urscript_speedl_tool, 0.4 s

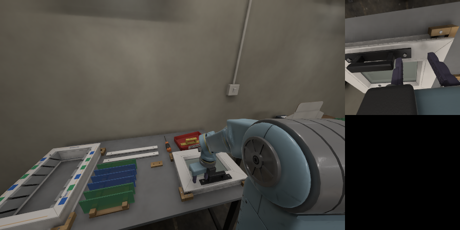R 152 480 380, 0 100 1, -95 0 -32, 49. Camera 558, 0 40 92, 100 0 0

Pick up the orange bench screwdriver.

speedl(in_tool([-0.101, 0.017, -0.083, -0.01, -0.01, -0.76]), a=5)
rq_move(82)
